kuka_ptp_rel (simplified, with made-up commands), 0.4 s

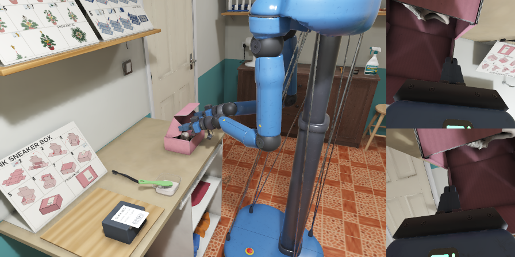R joints -30 -16 105 -60 -38 68, 507 -103 153, 94 -7 -33, 8 100 3, 2. L joints -33 -14 104 -60 -39 68, 511 81 155, 94 4 -33, -5 100 -3, 2. Torso joints 765. Base. Camera -97 1209 807, 38 -80 -46, -91 -42 -3

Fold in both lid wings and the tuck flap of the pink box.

R: PTP_REL {A1 -1.97, A2 -0.71, A3 -11.67, A4 -36.55, A5 2.30, A6 36.63}
R: GRIP(0.2)
L: PTP_REL {A1 -1.96, A2 -0.87, A3 -11.21, A4 -34.73, A5 2.65, A6 35.00}
L: GRIP(0.0)
